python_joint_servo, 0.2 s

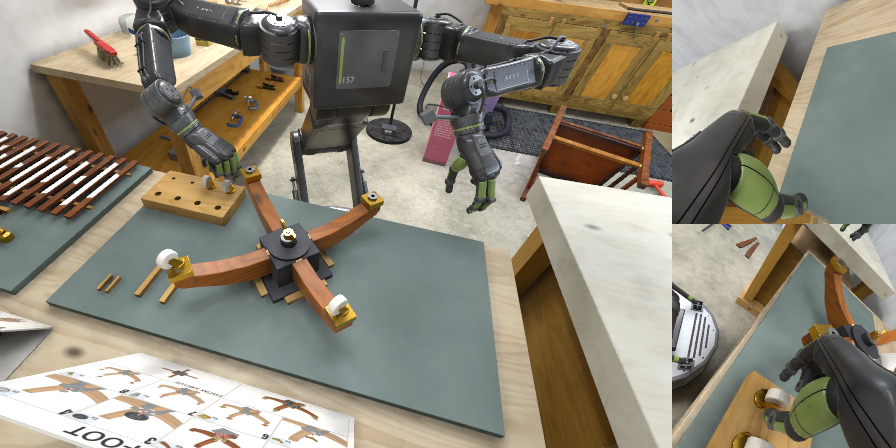R joints 76 121 -99 124 124 -54 -77, 206 -405 856, 0 1 -100, 49 87 1, 21, tips 15 22 125, 15 72 126, 7 44 74, -10 40 66, -22 39 59. L joints 96 32 -95 111 57 -90 95, 500 101 943, 0 0 -100, -97 -26 0, 56, tips 15 -12 125, 24 -82 125, 7 -83 125, -10 -40 66, -21 -39 59. Torso joints 369. Base. Camera 922 -345 1385, -65 24 -72, 28 96 7
right.servo_j([1.322, 2.116, -1.722, 2.169, 2.158, -0.938, -1.343])
right.gripper.move(0.021)
right.move_thumb(0.015, 0.022, 0.125)
right.move_index(0.015, 0.072, 0.126)
right.move_middle(0.007, 0.044, 0.074)
right.move_ring(-0.010, 0.040, 0.066)
right.move_little(-0.022, 0.039, 0.059)
left.servo_j([1.676, 0.563, -1.655, 1.938, 1.000, -1.562, 1.650])
left.gripper.move(0.056)
left.move_thumb(0.015, -0.012, 0.125)
left.move_index(0.024, -0.082, 0.125)
left.move_middle(0.007, -0.083, 0.125)
left.move_ring(-0.010, -0.040, 0.066)
left.move_little(-0.021, -0.039, 0.059)
torso.move(0.369)
base.move(0.000, 0.000, 0.000)

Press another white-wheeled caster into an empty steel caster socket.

right.servo_j([1.340, 2.094, -1.783, 2.158, 2.134, -0.900, -1.353])
right.gripper.move(0.019)
right.move_thumb(0.015, 0.025, 0.125)
right.move_index(0.015, 0.068, 0.126)
right.move_middle(0.006, 0.044, 0.075)
right.move_little(-0.021, 0.039, 0.059)
left.servo_j([1.677, 0.563, -1.654, 1.938, 1.001, -1.563, 1.650])
left.move_index(0.024, -0.083, 0.125)
left.move_little(-0.022, -0.039, 0.059)
